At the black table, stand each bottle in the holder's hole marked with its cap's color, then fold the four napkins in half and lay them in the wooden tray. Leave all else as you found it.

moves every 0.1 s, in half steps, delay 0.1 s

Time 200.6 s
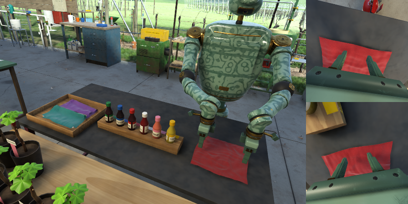C528 R569656438500600500543500590060e553596509 L616656416500600500456500410060e666590467

L498526505500496500500
L498534505
L501528502
L501522502
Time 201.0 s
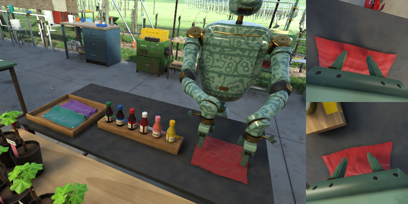C528 R569656438500600500543500590060e553596509 L615662416500600500458501409060e664590468

L501516502
L500512500
hold
hold
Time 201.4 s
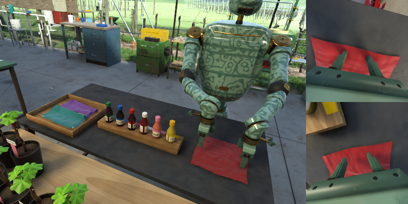C528 R569656439500600500543500590060e553596509 L615664417500600500458500409060e662591469

hold
L500502500500500500494
hold
L501502502500500500497
hold
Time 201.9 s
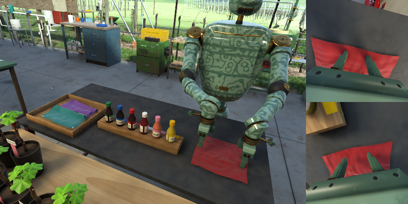C528 R569656439500600500543500590060e553596509 L615664416500600500458500409054e662591469

hold
L501502502500500500495
hold
L500502500500500500496
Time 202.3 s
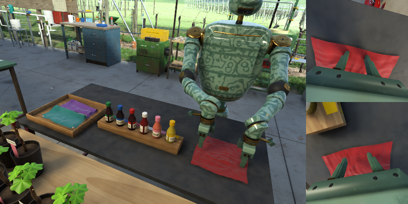C528 R569656439500600500543500590060e553596509 L615664417500600500458500409047e662591469

hold
hold
L501502502500500500495
hold
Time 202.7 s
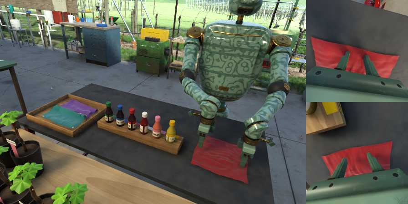C528 R569656439500600500543500590060e553596509 L615664416500600500458500409043e662591469

hold
L501502502500500500496
hold
L501502502500498500495
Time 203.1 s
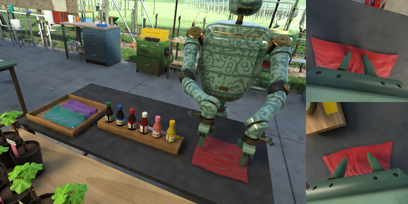C528 R569656439500600500543500590060e553596509 L615664417500600500458500409035e662591469

hold
hold
L500502500501500502497
L500502500501500502497
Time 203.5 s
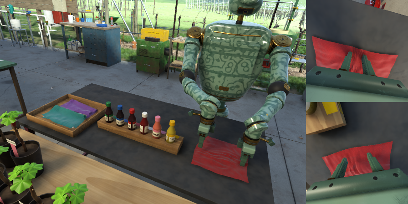C528 R569656439500600500543500590060e553596509 L615664417500600500458500409030e662591469

L501502502500500500500
L501502502500500500494
hold
L503502501500500500497
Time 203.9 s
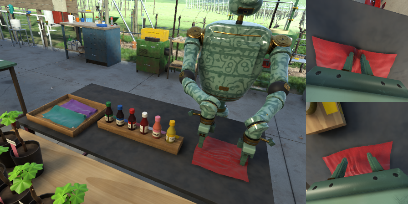C528 R569656439500600500543500590060e553596509 L615664417500600500458500409022e662591469

hold
hold
L503502501500500500495
hold
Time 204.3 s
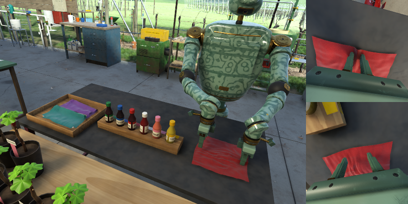C528 R569656439500600500543500590060e553596509 L615664417500600500458500409015e662591469

hold
L502502499500500500494
hold
L501502502500500500497
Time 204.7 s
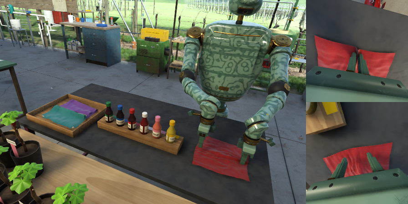C528 R569656439500600500543500590060e553596509 L615664416500600500458500409008e662591469

hold
L501502502500500500497
hold
hold
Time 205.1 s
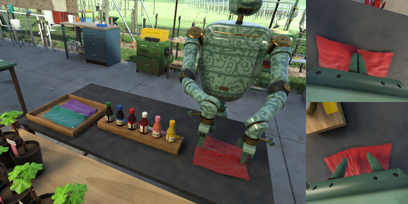C528 R569656439500600500543500590060e553596509 L615664416500600500458500409002e662591469

hold
L503490501
L503478501
L500472500
L499472503
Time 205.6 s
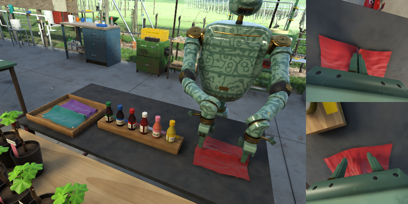C528 R569656438500600500543500590060e553596509 L615661416500600500458500409002e664591468

L501478502
L500486500
L500492500
L498496501
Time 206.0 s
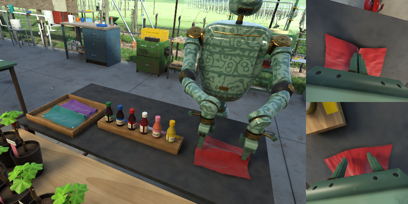C528 R569656438500600500543500590060e553596509 L615657416500600500458500409002e666591467

hold
hold
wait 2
R501518488500498500497
R500534480500498500497
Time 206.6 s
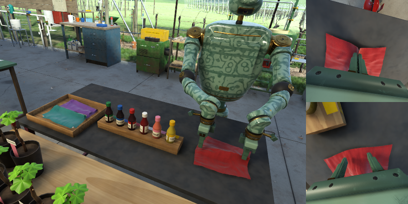C528 R569656438500600500543500590060e553596509 L615657416500600500458500409002e666591467

R500532487500498500500
R500526496
R500520500 L501498502
R501516502
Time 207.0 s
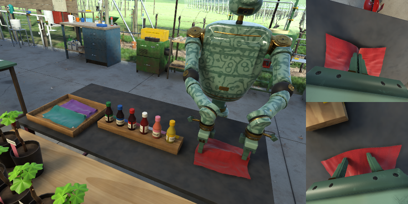C528 R569663436500600501542499591057e558593506 L615657416500600500458500409002e666591467

hold
hold
R500504500500500500500
hold
hold
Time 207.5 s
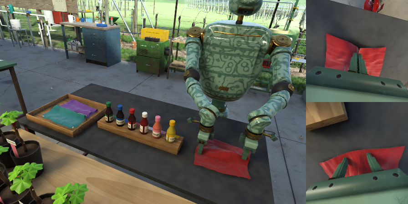C528 R569665436500600500542500591057e559592505 L615657417500600500458500409002e666591467

R500504500500500500496
hold
R501502502
hold
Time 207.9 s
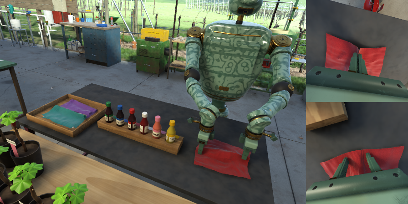C528 R569665435499600500542501591053e559592505 L615657417500600500458500409002e666591467

hold
R501502502501500497495
hold
R499502503500500500500
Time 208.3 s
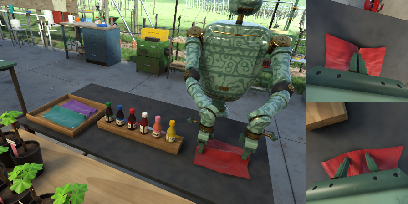C528 R569665435500600500542500591048e559592505 L615657416500600500458500409002e666591467

R499502503500500500497
hold
hold
R502502504500500500495
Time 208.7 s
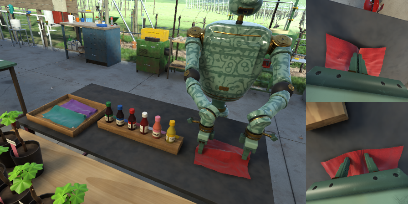C528 R569665435500600500542500591045e559592505 L615657416500600500458500409002e666591467

hold
hold
R499502503502500499496
hold
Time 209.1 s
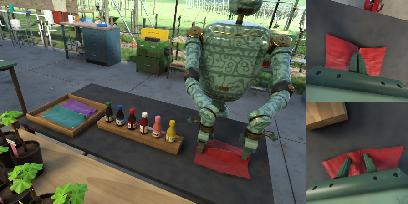C528 R569665435500600499542501591037e559593506 L615657416500600500458500409002e666591467

hold
hold
R501502502500500500496
hold
hold
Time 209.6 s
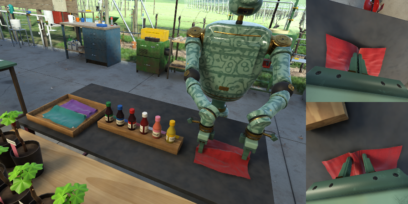C528 R569665435500600500541501591033e559592505 L615657417500600500458500409002e666591467

hold
R499502503502502499496
hold
R500502504500500500500
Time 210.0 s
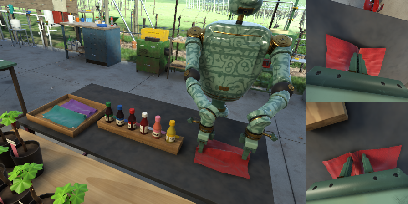C528 R569665435500600500542500591029e559592505 L615657416500600500458500409002e666591467

hold
hold
hold
R501502502502500499496
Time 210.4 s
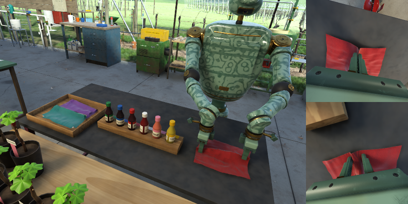C528 R569665435500600499542501591029e559593506 L615657416500600500458500409002e666591467

hold
hold
hold
R500502504500500500495
hold
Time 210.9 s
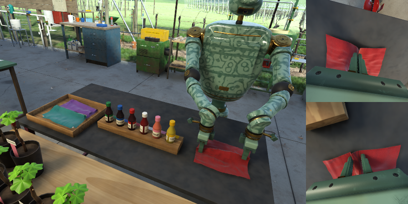C528 R569665435500600500542500591021e559592505 L615657416500600500458500409002e666591467

hold
hold
R499502503502500499497
hold
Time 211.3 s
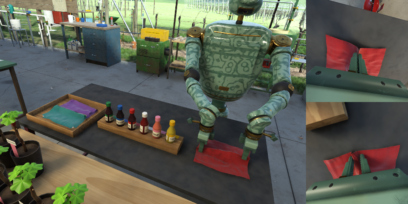C528 R569665435500600500542500591018e559593505 L615657416500600500458500409002e666591467

hold
hold
R499502503500500500495
hold
hold
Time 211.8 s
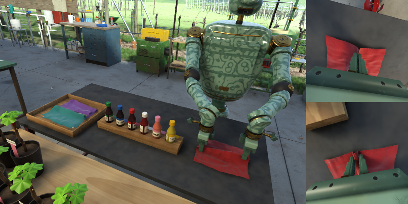C528 R569665435500600500542500591014e559592505 L615657417500600500458500409002e666591467

hold
R499502503500500500495
hold
R501502502500500500496
hold
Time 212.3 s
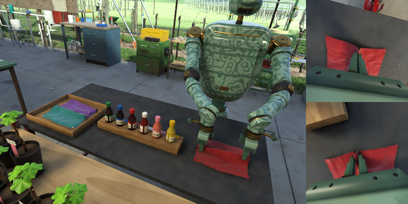C528 R569665435500600500541500591012e559593505 L615657417500600500458500409002e666591467

R499502503500502500496
hold
R499502503502500499500
hold
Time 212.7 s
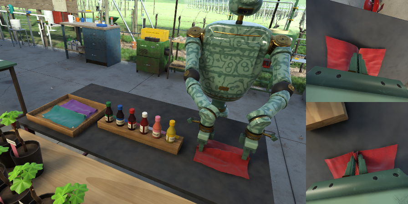C528 R569665435500600499542501591011e559593506 L615657417500600500458500409002e666591467

hold
hold
R499488503500498500500 L500494500500498500500
R499472503 L501488502500496500500
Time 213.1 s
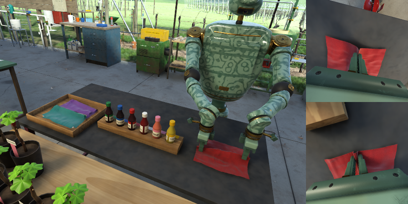C528 R569665435500600500542500591011e559592505 L615657417500600500458500409002e666591467

R501464502500496500500 L501486502500496500500
R501464502 L501488502500496500500
R501464502500496500500 L501488502500496500500
R501466502 L501488502500496500500
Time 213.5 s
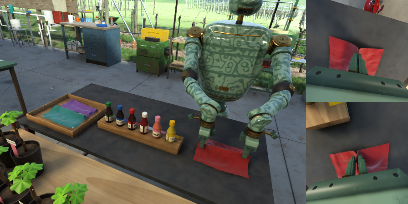C528 R569658436500600500539500592010e556594507 L615655417500600500460500408002e667591467

R501480502500498500496
hold
hold
hold
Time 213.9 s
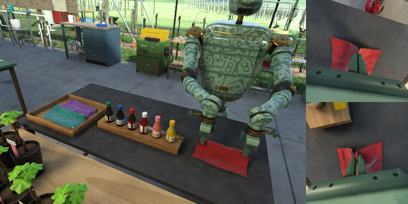C528 R569653436500600500538500593007e555594507 L615653417500600500462500408002e668590467

R500498500500500500497
hold
hold
hold
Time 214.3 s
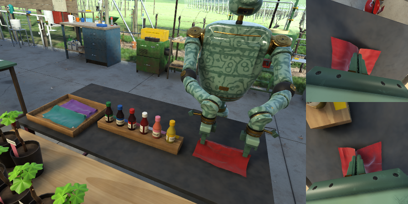C528 R569653436500600500538500593003e555594507 L615653417500600500462500408002e668590467

R501484502500500500497 L501484502
R502466504 L501466502
R501448506 L503448505
R502438510 L502438510502498499500
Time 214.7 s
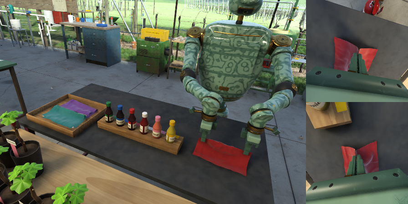C528 R569648436500600500538500593002e554594507 L615648417500600500462499408002e669590466

R505436515 L505434515
R506436522 L506436522
R507444534e480504509 L509444533
R510454544e471506514 L511452546
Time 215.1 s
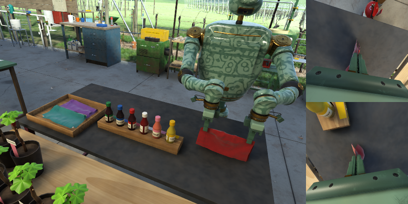C528 R570634440500600499538501593002e551594508 L617634421500600499462499407002e674588464

R511462552e454500515 L511462557
R514470558e438486514 L514472562
R515480564504498498500e430474515 L516482566502498499500
R516488567e434472516 L516488567
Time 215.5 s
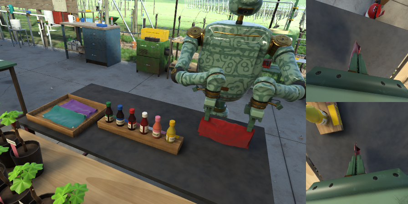C528 R573627451499600498537502593002e541594512 L619627433500600499462499407002e683588463

R516494567 L515494568504498500500
R516498566 L516498567
R516500566502498499500 L517498569
R516498566 L517498569502498499500
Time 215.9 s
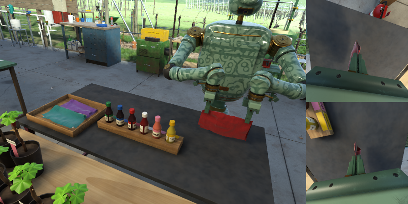C528 R576625466500600499537501593002e529591516 L623625447500600499463499407002e691588464

R516498561 L516500563
R514500553e484500514 L515500555
R511502541e492502511 L512500543
R507500530503498501500e492500506 L508500531
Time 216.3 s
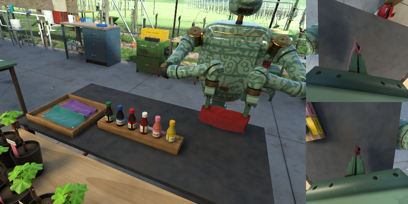C528 R579625478500600499536501593002e524590520 L626625460500600499464499407002e696587464

R506500517 L504500518
hold
hold
hold
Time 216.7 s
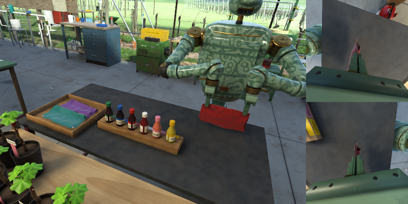C528 R580625481500600500535500594002e523590521 L627625463500600500464500407002e697587464

hold
hold
hold
hold
